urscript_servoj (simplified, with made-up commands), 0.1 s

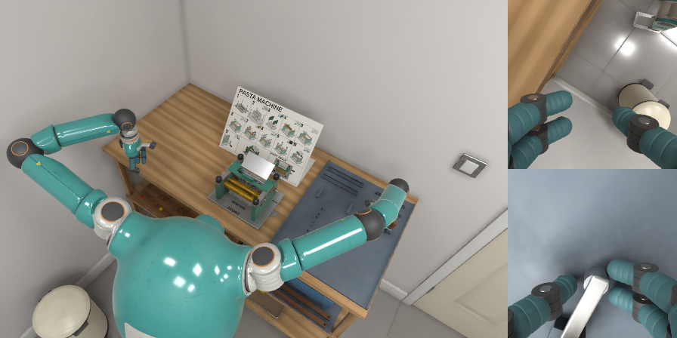R joints 96 76 -122 49 -48 66 148, 500 -604 30, 1 0 -100, 98 20 1, 24, tips 0 -21 146, 12 20 147, -12 20 147. L joints 102 103 -75 128 -68 90 -118, 332 331 200, 0 -1 -100, -97 -24 0, 30, tips 0 24 145, 12 -24 147, -12 -23 147. Torso joints 469. Base. Camera -371 -264 1249, 62 13 -78, 29 -96 6
right: servoj([1.6799, 1.3312, -2.1243, 0.8499, -0.8444, 1.1564, 2.5917])
right: rq_move(207)
right: set_thumb([0.000, -0.021, 0.146])
right: set_index([0.012, 0.020, 0.147])
right: set_middle([-0.012, 0.020, 0.147])
left: servoj([1.7787, 1.8008, -1.3021, 2.2379, -1.1928, 1.5663, -2.0574])
left: rq_move(194)
left: set_thumb([0.000, 0.024, 0.145])
left: set_index([0.012, -0.024, 0.147])
left: set_middle([-0.012, -0.023, 0.147])
set_torso([0.469])
set_base([0.000, 0.000, 0.0000])

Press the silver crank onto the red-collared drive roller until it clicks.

right: rq_move(229)
right: set_thumb([0.000, -0.015, 0.146])
right: set_index([0.012, 0.015, 0.147])
right: set_middle([-0.012, 0.014, 0.147])
left: rq_move(193)
left: set_index([0.012, -0.023, 0.147])
set_base([0.000, 0.000, -0.0003])
